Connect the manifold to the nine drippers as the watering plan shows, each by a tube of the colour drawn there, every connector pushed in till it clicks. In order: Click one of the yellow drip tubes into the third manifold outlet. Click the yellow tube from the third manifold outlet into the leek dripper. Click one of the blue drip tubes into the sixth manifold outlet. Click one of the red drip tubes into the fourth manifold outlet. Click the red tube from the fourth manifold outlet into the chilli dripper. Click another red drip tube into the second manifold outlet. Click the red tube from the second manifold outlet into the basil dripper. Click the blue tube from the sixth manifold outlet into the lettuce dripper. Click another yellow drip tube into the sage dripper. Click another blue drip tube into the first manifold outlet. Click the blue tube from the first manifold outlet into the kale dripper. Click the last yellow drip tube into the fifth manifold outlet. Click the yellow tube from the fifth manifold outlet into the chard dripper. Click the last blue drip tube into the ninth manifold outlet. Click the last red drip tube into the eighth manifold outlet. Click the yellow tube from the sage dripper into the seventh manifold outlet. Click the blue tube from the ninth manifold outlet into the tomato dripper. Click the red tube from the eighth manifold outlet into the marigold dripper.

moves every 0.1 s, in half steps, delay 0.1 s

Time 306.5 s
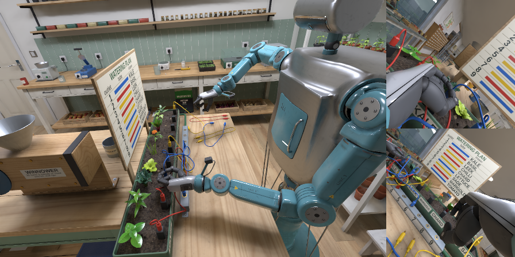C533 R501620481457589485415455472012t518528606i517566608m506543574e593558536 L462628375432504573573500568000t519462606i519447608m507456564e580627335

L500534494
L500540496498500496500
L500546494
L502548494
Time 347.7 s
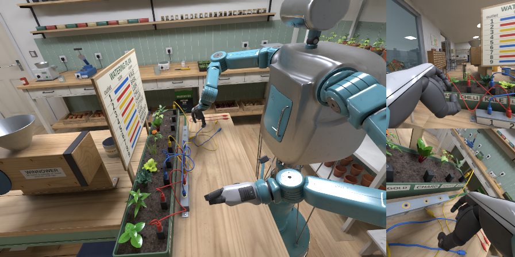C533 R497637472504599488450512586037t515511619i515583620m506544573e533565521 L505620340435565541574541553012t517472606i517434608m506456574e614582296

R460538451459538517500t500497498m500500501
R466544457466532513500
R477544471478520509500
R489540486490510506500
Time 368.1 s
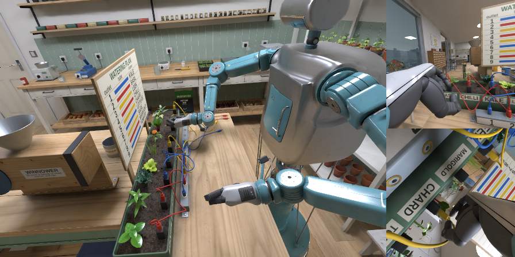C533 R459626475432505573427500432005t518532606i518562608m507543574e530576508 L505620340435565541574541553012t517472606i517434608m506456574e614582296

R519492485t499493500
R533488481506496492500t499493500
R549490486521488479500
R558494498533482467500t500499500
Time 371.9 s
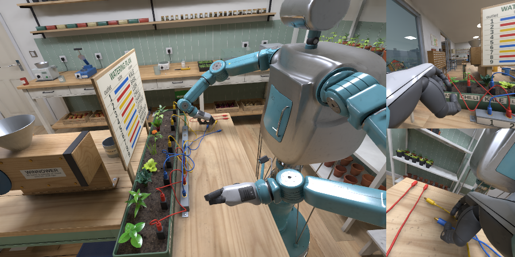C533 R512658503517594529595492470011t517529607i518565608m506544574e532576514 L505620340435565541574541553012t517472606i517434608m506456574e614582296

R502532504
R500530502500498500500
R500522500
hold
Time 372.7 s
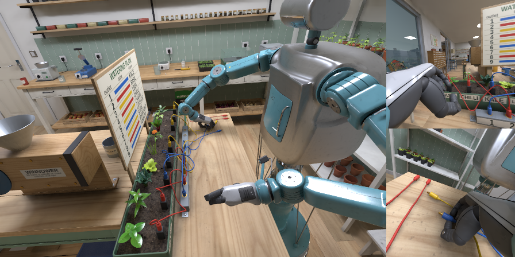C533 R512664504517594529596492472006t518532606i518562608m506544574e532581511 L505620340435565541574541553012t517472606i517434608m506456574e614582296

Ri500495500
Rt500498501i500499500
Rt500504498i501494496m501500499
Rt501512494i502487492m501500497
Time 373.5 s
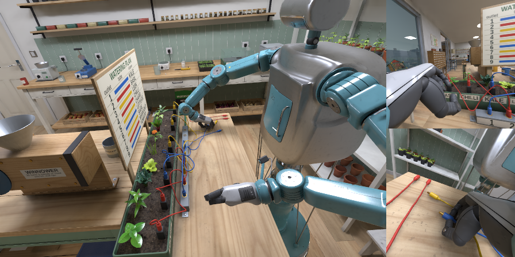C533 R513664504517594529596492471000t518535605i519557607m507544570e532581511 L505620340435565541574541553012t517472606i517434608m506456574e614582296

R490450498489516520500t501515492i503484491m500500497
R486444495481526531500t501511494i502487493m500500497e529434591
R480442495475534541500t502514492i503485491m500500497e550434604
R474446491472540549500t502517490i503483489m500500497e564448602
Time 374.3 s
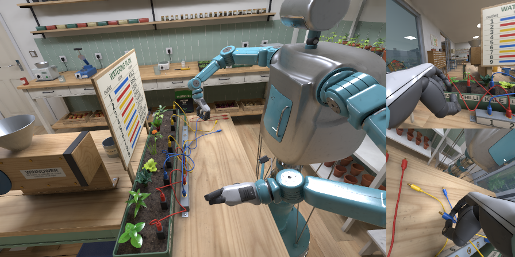C533 R502644499469595502568524431001t518535605i519557608m507544563e550562544 L505620340435565541574541553012t517472606i517434608m506456574e614582296

R463482483470542551500
R463486483470540551500t503523484
R465492483474536545500
R467496485479532541500
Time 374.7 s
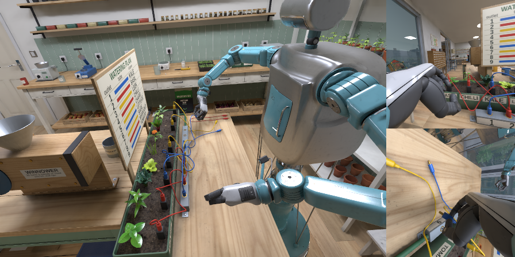C533 R493639496436577498534526409001t518535605i519557608m507545562e564563553 L505620340435565541574541553012t517472606i517434608m506456574e614582296

R469500485481528535500
R477502485483520527500
R483502483487514522500
R485504485489512518500t502521486i504479485
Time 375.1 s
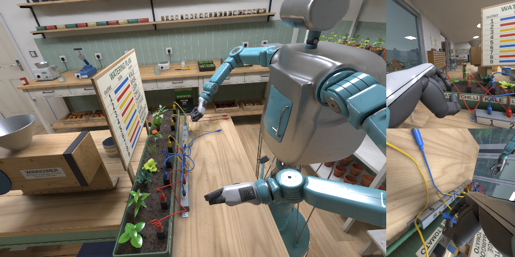C533 R486638492420560502511518402001t518535606i519557608m507545562e567565554 L505620340435565541574541553012t517472606i517434608m506456574e614582296

R482504491489514518500t502517489i504482488m500500499
R480502491489514518500t501514492i503486491m500501498e528568491
R478504491489516520500t501511493i502488493e529576483
R470510487487518526500t501512493m499500500e533598469
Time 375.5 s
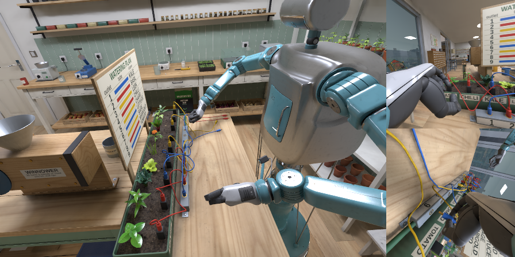C533 R482638490414550506500511401001t518535606i518557608m507546561e572579553 L505620340435565541574541553012t517472606i517434608m506456574e614582296

R467516485485522527500i503487492m500499501
R470524489487522524500t502517491i502482489
R478532495491516518500t502519488i504481487m500500501
R486530497496508512500t503522486i505479485
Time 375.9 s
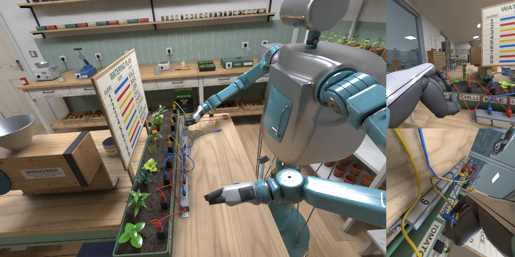C533 R475642488408536515484500401001t518535606i518557608m507545562e579601544 L505620340435565541574541553012t517472606i517434608m506456574e614582296

R494516498
Rt502518489i504482488m500500499
Rt501514492i503485491
Rt501512494i503487493
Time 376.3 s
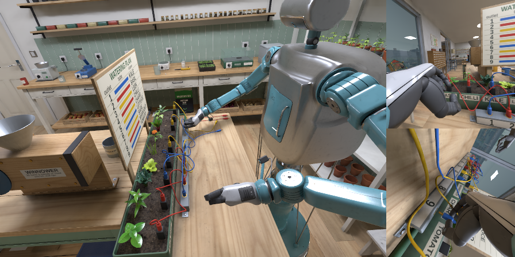C533 R474645487407532516482498402001t518535606i519557608m506545562e582608539 L505620340435565541574541553012t517472606i517434608m506456574e614582296

hold
hold
hold
Rm500500501
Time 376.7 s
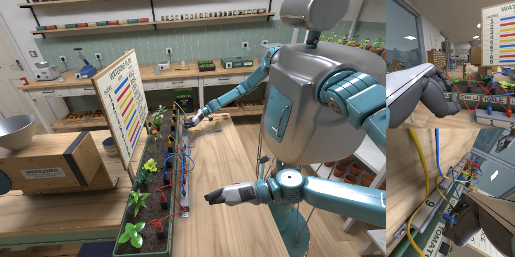C533 R474645487407532516482498402001t518534606i518556608m506545561e582608539 L505620340435565541574541553012t517472606i517434608m506456574e614582296

hold
hold
hold
hold
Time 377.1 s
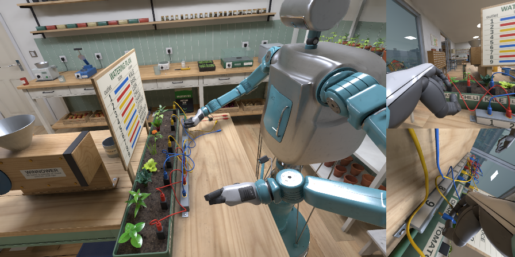C533 R474645487407532516482498402001t518534606i518556608m506545562e582608539 L505620340435565541574541553012t517472606i517434608m506456574e614582296

hold
hold
R500504498502502504500t501512494i502488493
R500506498506502506500t501510495i502490494
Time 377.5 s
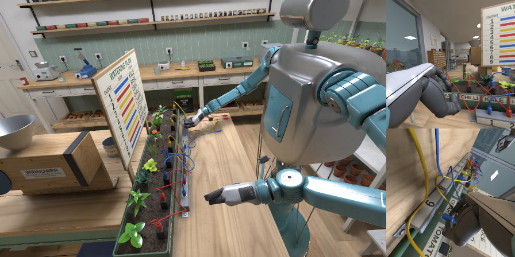C533 R474644487407532516482499402001t518534606i519556608m506545562e582608539 L505620340435565541574541553012t517472606i517434608m506456574e614582296

R502510498504500504500t501509496i500491495
R500508500t502508496i497492496
R500510500
R500508500i501492496
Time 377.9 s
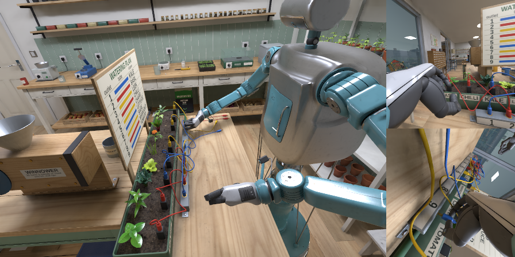C533 R474646487406529517482500402002t517534607i519556608m506545562e584611536 L505620340435565541574541553012t517472606i517434608m506456574e614582296

Rt501507497
Ri501493496
hold
hold
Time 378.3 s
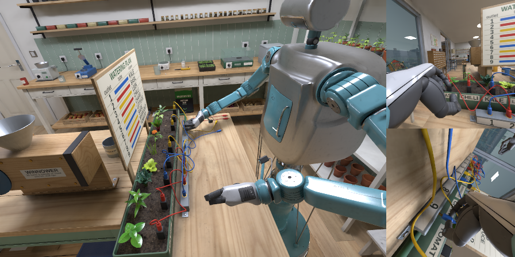C533 R474647487406529517482500402002t518534607i519557608m506545562e584611536 L505620340435565541574541553012t517472606i517434608m506456574e614582296

R500502500
Rt501508496i502492496m500500501
R500508500t501512494i502488493
R500512502t502515492i503486491
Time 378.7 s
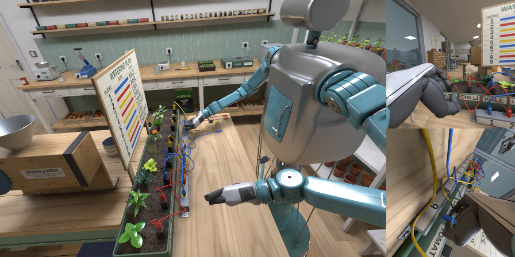C533 R474647487406529517482500402002t517534607i520557609m506545563e584612536 L506620340435565541574541553012t517472606i517434608m506456574e614582296

R502518504502500498500t502517491i500483489
R504520504502500496500t504519489i499481486
R504518502t505521487i503479485
R502518504t506523485i505477483
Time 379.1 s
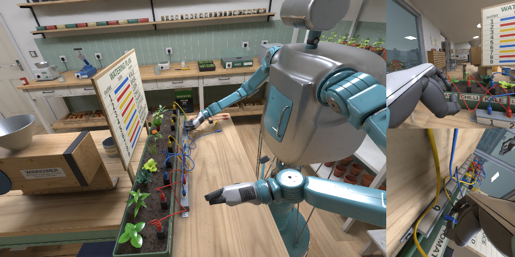C533 R474649487406530517482500402001t514535606i519557608m506545563e584612535 L506620340435565541574541553012t517472606i517434608m506456574e614582296

R502516502t507525483i506475481
R502514504
R500506504
R498500504500502500500
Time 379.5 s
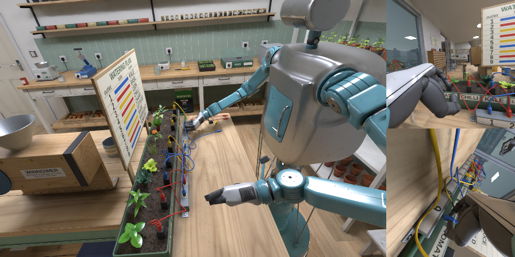C533 R475649487406530517482500402001t514536606i518557609m506545563e584612535 L506620340435565541574541553012t517472606i517434608m506456574e614582296

R498498502
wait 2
Rt506524484i506477482
Rt505518489i504482487m500499502
Rt503507496i501494495m500500506
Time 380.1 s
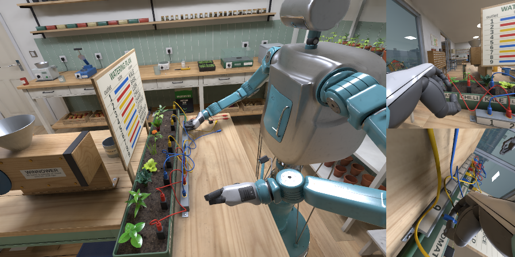C533 R474649487406530518482500402001t515535606i518557609m506545563e584612535 L505620340435565541574541553012t517472606i517434608m506456574e614582296

Rt503499500i500503499m500498508
Rt502498500i499505499m500499505
R500502500t502497501m500500502
R500500500t502497501i500503500m500500502
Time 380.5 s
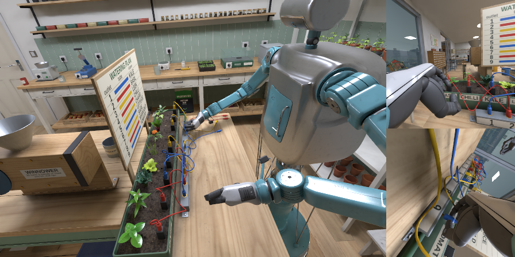C533 R474649487406530518482500402003t517534606i518561608m506543570e584612535 L505620340435565541574541553012t517472606i517434608m506456574e614582296

R500492498500500506500t501496500i500504500
R502486498502500510500t500497500i500502500m500500502
R502482498502500512500t499499500m500500502
R502484500502500512500m500500502
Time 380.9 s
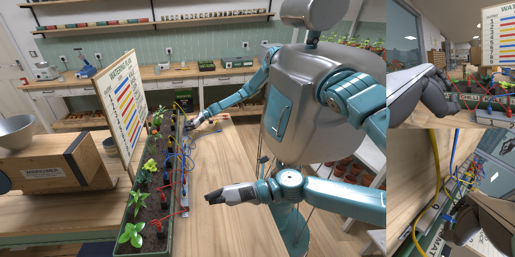C533 R475647487405525518482500402009t518529606i518564608m506543573e585613534 L505620340435565541574541553012t517472606i517434608m506456574e614582296

R500490500
hold
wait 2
R502500500
R504500498t500505498i500496498m500500499
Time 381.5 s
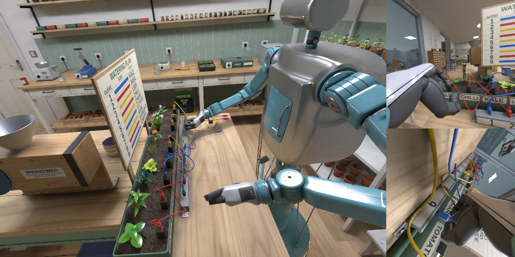C533 R475645487404521518482500402009t518530607i518564608m506543574e587615533 L505620340435565541574541553012t517472606i517434608m506456574e614582296

Rt500502500i500498500m500501500
Rt500504500i500496501
Ri500496501m500500501
Ri501495500
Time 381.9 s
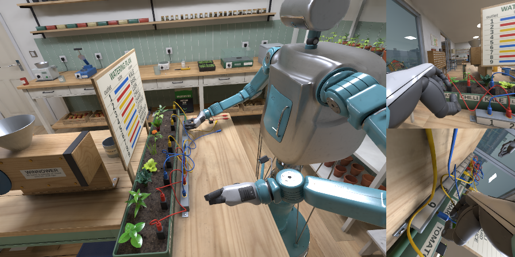C533 R475645487404521518482500402005t518533606i518562608m506544574e588615533 L505620340435565541574541553012t517472606i517434608m506456574e614582296

Rt500502500i501495500
Rt500502500i501495500
Rt500502500i500495500
R500502500t501503498i501495497m500500499
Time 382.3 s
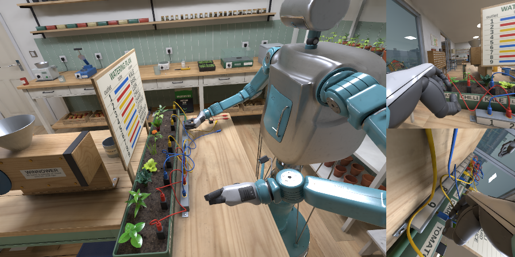C533 R475645487404521518482500402000t517535607i519556608m506543574e588615533 L505620340435565541574541553012t517472606i517434608m506456574e614582296

Rt502509495i502491494m500500497
Rt502513492i503487491m500500497
Rt502514492i502486491m500500497
Rt502516490i502484489m500500497
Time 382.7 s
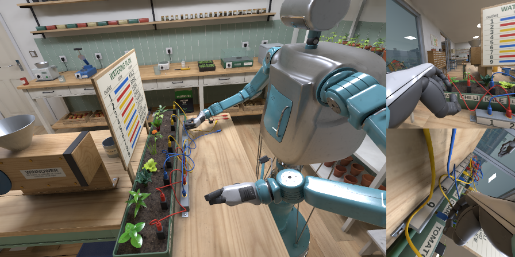C533 R475644486404521518482500402000t517537606i520554608m506544572e588615533 L506620340435565541574541553012t517472606i517434608m506456574e614582296

Rt503517490i503483489m500500497
Ri503483488m500500497
Rt503519488i504481487m500500497
R502512502t503521486i504480485m500500497
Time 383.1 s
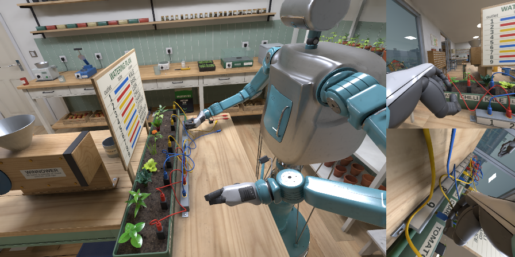C533 R475644486404521518482500402000t517537606i519554608m506544568e588615533 L506620340435565541574541553012t517472606i517434608m506456574e614582296

R502518502m500500497
R502526502t504522485m500500497
R504532504
R504536506t505521486i505478482m500501498
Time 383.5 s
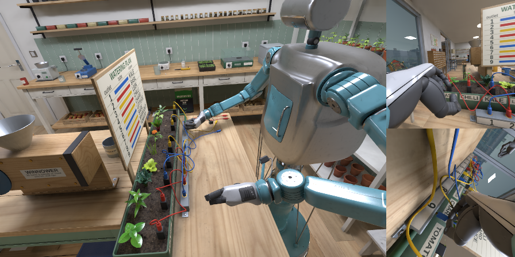C533 R475645486404520517482499402000t516538606i519554610m506544564e588616532 L506620340435564541574541553012t517472606i517434608m506456574e614582296

R506542508
hold
hold
R498500500t505516491i504484489
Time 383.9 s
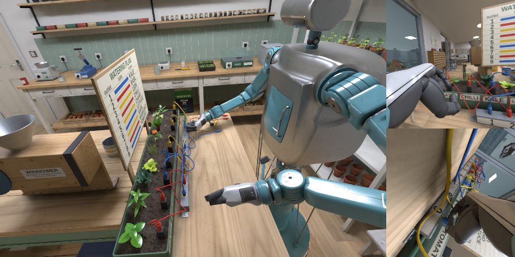C533 R476651487404522518482500402000t516542604i520549607m506545562e589617530 L506621340435565541574541553012t517472606i517434608m506456574e614582296

R498498500t505517489i504483487
R496496500t505518489
R496496502i504483486
hold
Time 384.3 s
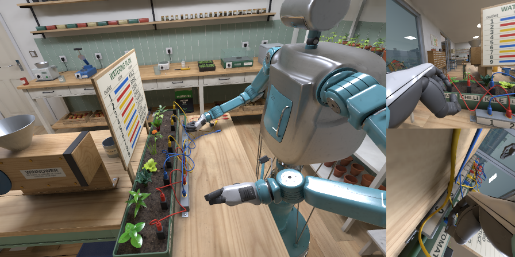C533 R476650487404521518482500402000t516542604i520549607m506545562e589617530 L505620340435565541574541553012t517472606i517434608m506456574e614582296

R500500500
hold
hold
hold
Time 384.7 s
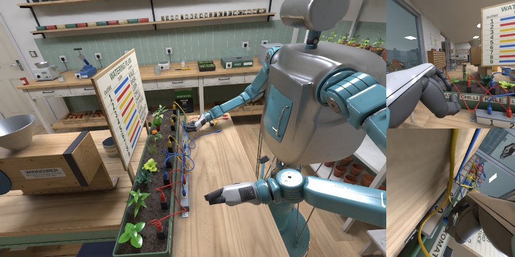C533 R476650487404521518482500402000t515542604i520549607m506545562e589617530 L505620340435565541574541553012t517472606i517434608m506456574e614582296

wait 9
Rt505516490i504485488m500500501
Rt503506496i501495494m500498503
Rt502495501i499507499m500499507
Rt502491502i498512501m500498508
Rt501491503i496511501m500499507
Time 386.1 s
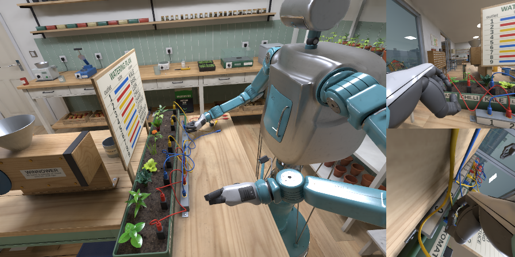C533 R476650487404521518482500402000t517541604i520554606m507543567e589617530 L505620340435565541574541553012t517472606i517434608m506456574e614582296

Rt501493502m500501505
Ri499502500m500501502
Rt500499500i500499500m500501501
R498496500t500497500i500502500m500501501
